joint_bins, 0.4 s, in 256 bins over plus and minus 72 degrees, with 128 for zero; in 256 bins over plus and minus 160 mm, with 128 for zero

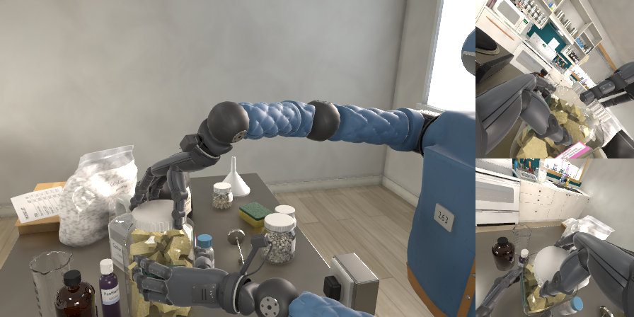R joints 105 -1 -88 38 57 -84 94, 745 -85 213, 22 16 -96, 65 -76 2, 92, tips 17 1 125, 29 108 122, 6 110 123, -18 104 121. L joints 64 13 -58 65 31 -11 105, 734 -37 143, 27 -96 -12, -96 -27 -4, 96, tips 18 10 122, 29 -103 124, 6 -106 125, -17 -98 121. Torso joints 348. Camera 764 620 559, -22 -92 -32, -97 23 1

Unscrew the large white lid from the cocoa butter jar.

125 147 135 153 133 143 101 205 128 128 128 128 128 128 128 128 128 128 128 128 128 128 128 127 128 128 128 219 128 128 128 128 128 128 128 128 128 128 128 128 128
